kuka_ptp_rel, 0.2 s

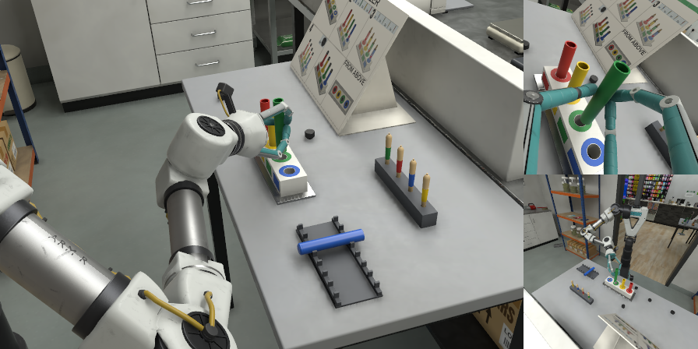R joints 31 49 -61 123 -6 -46 153, 638 -79 131, 85 38 -37, 41 -91 -1, 13, tips 0 -26 201, 6 2 199, -6 3 200. Torso joints 427. Base. Camera 41 -855 679, 47 68 -56, 80 -60 -6

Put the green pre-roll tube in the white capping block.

PTP_REL {A1 -1.59, A2 -1.04, A3 1.62, A4 -0.50, A5 -0.66, A6 0.76, A7 -0.83}
GRIP(0.0)
